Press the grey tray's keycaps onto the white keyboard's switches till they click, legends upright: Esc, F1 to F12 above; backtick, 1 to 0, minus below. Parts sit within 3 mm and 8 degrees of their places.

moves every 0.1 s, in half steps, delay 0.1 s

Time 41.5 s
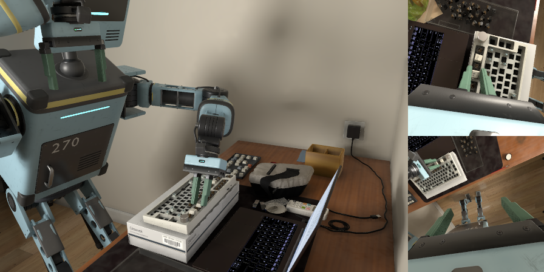C518 R430531434500600499439500421110e372512397 L492617449481587454412506547019e508567551

L501482502
L501486502
hold
hold
L500500500500500500481
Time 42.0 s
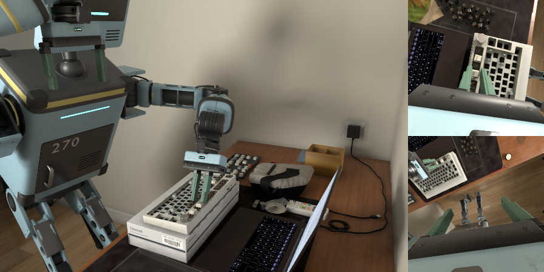C518 R430531434500600499439500421110e372512397 L492614449481587454412506547019e508566552

hold
hold
hold
hold
L500506500
L500512500
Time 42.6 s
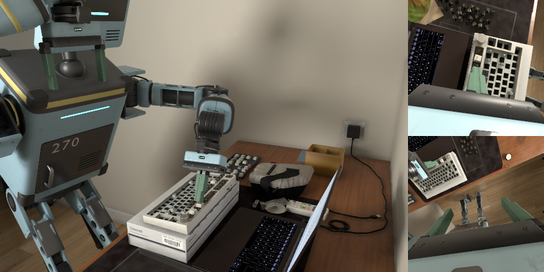C518 R430531434500600499439500421110e372512397 L492614449481587454412506547000e508566552

L499518498
L499520496
L499524496
L499530496
hold
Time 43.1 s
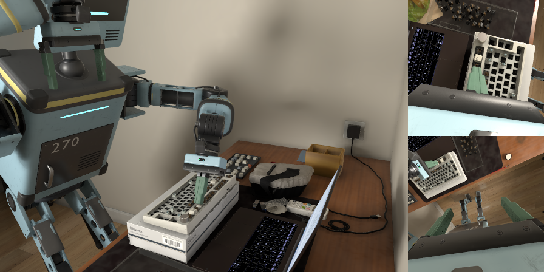C518 R429531435501600499439500420110e372512397 L492616449481586453412506547000e508567552

hold
hold
L499506496
L499484498
L502472499e502478499
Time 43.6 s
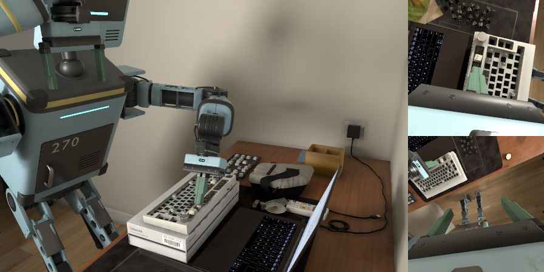C518 R430531434501600499439500421110e372513397 L492616449481586453412506547000e508567551

L504468511500498500500
L514472535504486501500
L526476559511474503519
L536480583514460504500
L543490604516450503500
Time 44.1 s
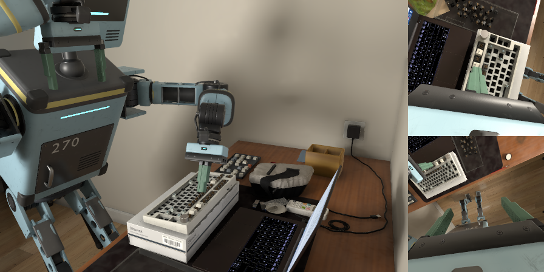C518 R430531434501600499439500421110e372512397 L495609456485588455408503538000e509561557

L548498613515446501500
L549504614515446501500e489484592
L549510614513446500500e482490592
L549514614510446499500e477496594
L549520614508444499500e472502592
